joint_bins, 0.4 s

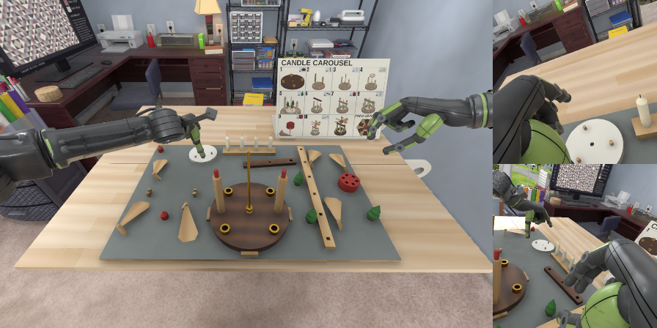R joints 68 74 -48 93 -50 65 159, 471 -285 239, -3 55 -84, 72 59 37, 27, tips 15 26 124, 24 68 125, 7 68 126, -10 40 66, -22 39 59. L joints 94 37 -101 88 43 -53 90, 666 149 103, 30 -20 -93, -94 -24 -25, 72, tips 15 12 123, 15 -106 124, 6 -44 74, -10 -40 66, -22 -40 59. Torso joints 426. Base. Head 0 42. Camera 107 -1 502, 74 0 -67, 0 -100 0

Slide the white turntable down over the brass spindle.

129 128 128 128 128 128 129 69 128 128 128 128 128 128 128 128 128 128 128 128 128 128 128 112 119 136 91 156 134 140 191 128 128 128 128 128 128 128 128 128 128 128 128 128 128 128 127 128 128 128 128 128
